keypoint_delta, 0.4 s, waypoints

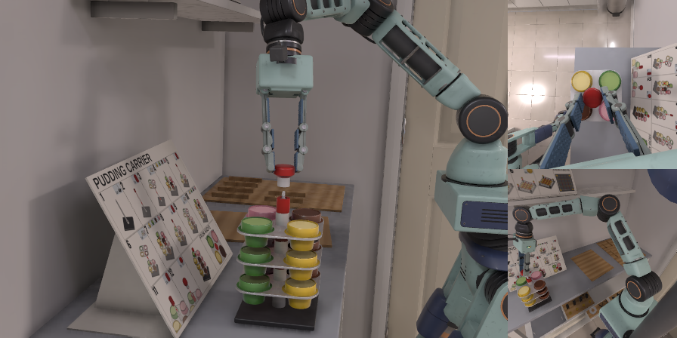R 59 190 1009, 3 94 -34, -100 0 -10, 35. Base. Camera 474, 1 20 98, 100 -3 0

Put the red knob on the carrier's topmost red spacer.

R501509499490501499509501500
